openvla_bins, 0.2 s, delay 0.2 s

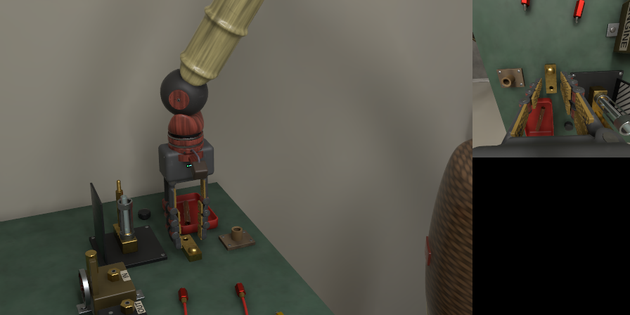R -91 140 1152, 0 91 41, -92 16 -36, 41. Camera 654, 1 -91 -42

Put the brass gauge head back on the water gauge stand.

128 131 130 128 128 128 36
